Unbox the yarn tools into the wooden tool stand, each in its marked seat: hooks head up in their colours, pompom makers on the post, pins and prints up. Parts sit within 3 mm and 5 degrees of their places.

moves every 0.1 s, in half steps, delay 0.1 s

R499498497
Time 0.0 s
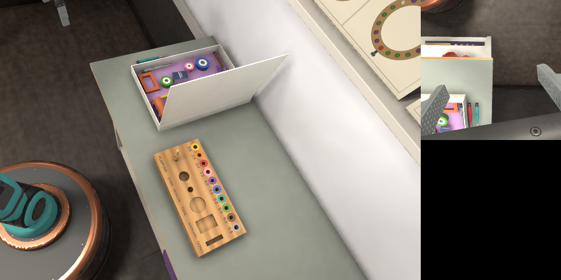C560 R408676444500600500434500575110

R510494499498502499500
R525486502498506496500
R552494507494512491500
R581510511491518487460
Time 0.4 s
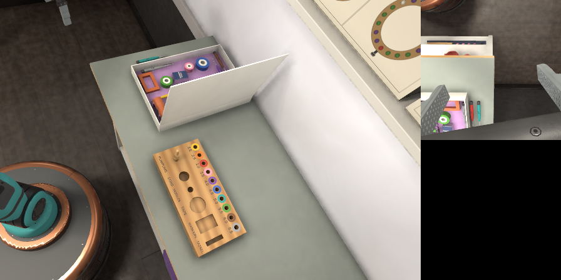C560 R411675444501600499436501576110

R606532515491522485460
R620546519490522482461
R625554519490522482500
R625558519490522482500
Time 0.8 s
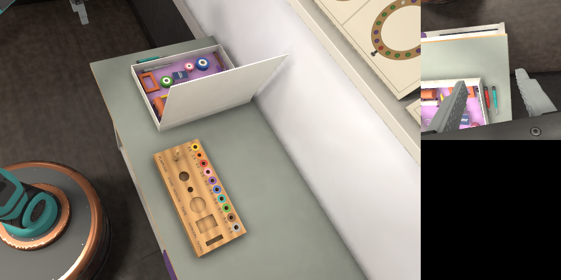C560 R428681448509599493446511583060

R615556516492520483500
R602550514493518484500
R581542511497514486500
R560532507499510490500
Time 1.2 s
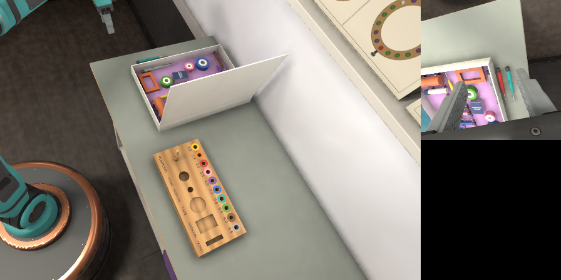C560 R447690451516598487457519588060

R538522503
R519510500499502497500
hold
hold
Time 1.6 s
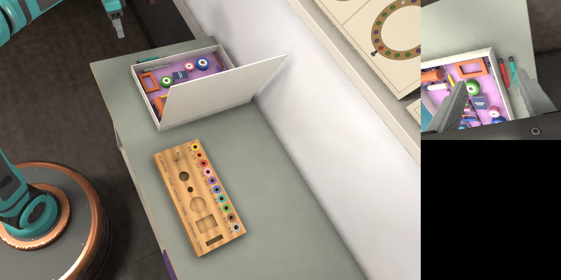C560 R453694452519597486461521590060

hold
hold
hold
R500496496
R499494494
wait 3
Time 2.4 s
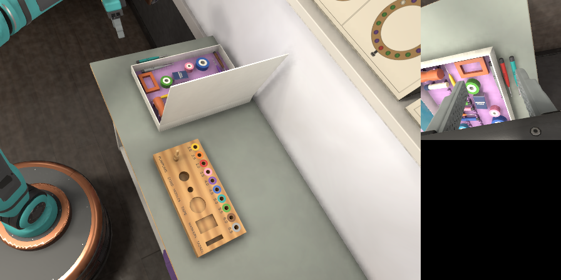C560 R453694452519597485461521590060

R504498498
R516494501503504499500
R533492504504510500500
R561500508508516503500
R584516513508520505500
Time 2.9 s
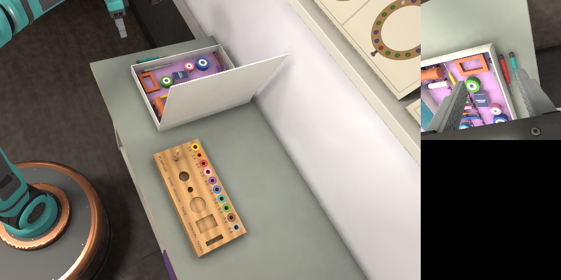C560 R456693453519597486464520591060

R605532516508522505500
R614540517508522505506
R619546518510522504500
R619546518510522504500
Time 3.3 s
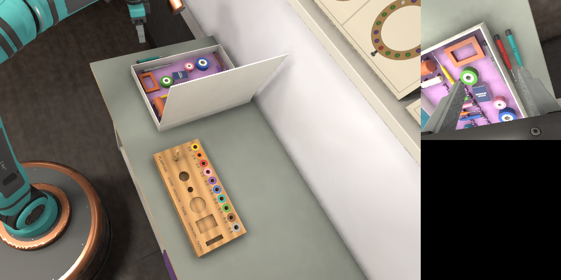C560 R474699456514598489475514596066

R620548516510522504500
R620550519508522505500
R620552519508522505500
R619552518508522505500
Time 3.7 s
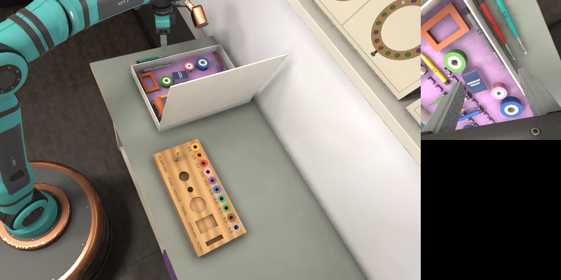C560 R494708460509599493488509599066

R617554517507522504500
R617554517507522504500
R613556519507522504500
R609556519508522505500
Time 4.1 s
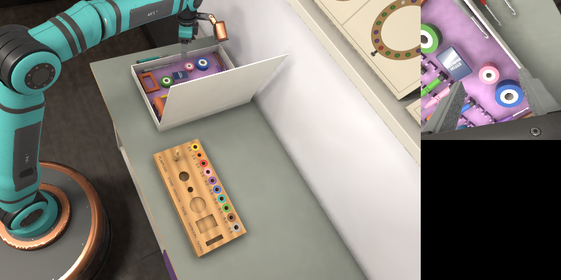C560 R514717463505600496500504600066

R595554515508520505500
R578550511507518504500
R557542507505514503500
R536534503503510502500
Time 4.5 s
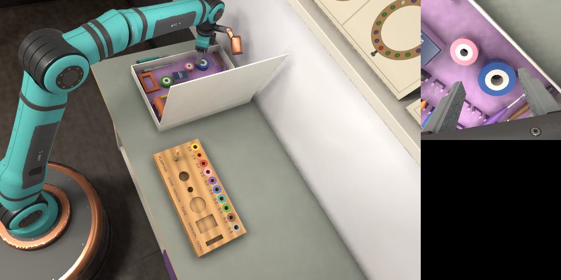C560 R530727466501600499512501599066

R518522502
R506510501500502500500
R500502500
hold
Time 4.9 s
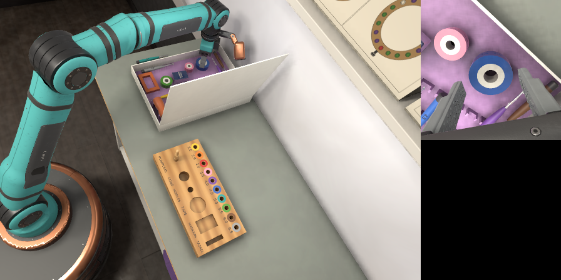C560 R533731467500600500515500599066

hold
R499510497
R499524497
R499534497
R500534500
